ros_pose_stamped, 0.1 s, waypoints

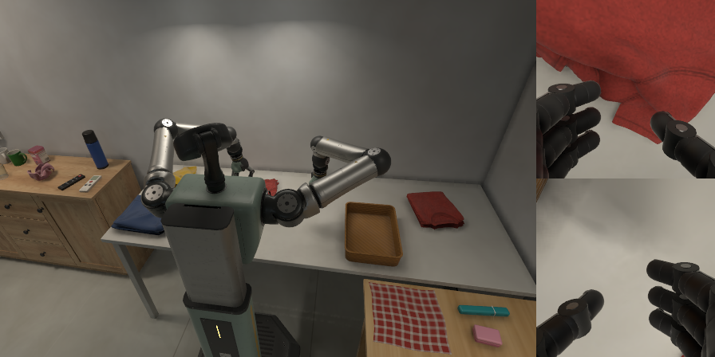R 449 -327 143, -1 1 -100, -63 78 2, 35, tips 0 -27 145, 23 25 146, 0 26 146, -23 26 147. L 573 67 138, 6 -14 -99, 59 -79 14, 39, tips 0 29 145, 23 -28 147, 0 -28 147, -23 -28 147. Base. Camera -712 -354 1108, 79 18 -58, 18 -98 -7
right_pose: {position: {x: 0.4494, y: -0.3270, z: 0.1425}, orientation: {x: 0.334, y: -0.943, z: -0.008, w: 0.003}}
right_gripper: {position: 0.0347}
right_thumb: {thumb_x: 0.0000, thumb_y: -0.0267, thumb_z: 0.1445}
right_index: {index_x: 0.0230, index_y: 0.0252, index_z: 0.1463}
right_middle: {middle_x: 0.0000, middle_y: 0.0257, middle_z: 0.1463}
right_ring: {ring_x: -0.0230, ring_y: 0.0260, ring_z: 0.1468}
left_pose: {position: {x: 0.5733, y: 0.0672, z: 0.1381}, orientation: {x: 0.947, y: 0.314, z: 0.006, w: 0.073}}
left_gripper: {position: 0.0393}
left_thumb: {thumb_x: 0.0000, thumb_y: 0.0293, thumb_z: 0.1449}
left_index: {index_x: 0.0230, index_y: -0.0281, index_z: 0.1467}
left_middle: {middle_x: 0.0000, middle_y: -0.0277, middle_z: 0.1467}
left_ring: {ring_x: -0.0230, ring_y: -0.0280, ring_z: 0.1467}
base: {forward: 0.0000, left: 0.0000, turn_left: 0.000}

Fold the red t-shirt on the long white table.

right_pose: {position: {x: 0.4540, y: -0.3297, z: 0.1444}, orientation: {x: 0.262, y: -0.965, z: -0.018, w: 0.003}}
right_gripper: {position: 0.0354}
right_thumb: {thumb_x: 0.0000, thumb_y: -0.0272, thumb_z: 0.1446}
right_index: {index_x: 0.0230, index_y: 0.0251, index_z: 0.1463}
right_middle: {middle_x: 0.0000, middle_y: 0.0260, middle_z: 0.1463}
right_ring: {ring_x: -0.0230, ring_y: 0.0256, ring_z: 0.1466}
left_pose: {position: {x: 0.6028, y: 0.0250, z: 0.1252}, orientation: {x: 0.970, y: 0.226, z: 0.013, w: 0.086}}
left_thumb: {thumb_x: 0.0000, thumb_y: 0.0295, thumb_z: 0.1448}
left_index: {index_x: 0.0230, index_y: -0.0277, index_z: 0.1467}
left_middle: {middle_x: 0.0000, middle_y: -0.0278, middle_z: 0.1466}
left_ring: {ring_x: -0.0230, ring_y: -0.0276, ring_z: 0.1467}
base: {forward: -0.0001, left: -0.0004, turn_left: 0.000}
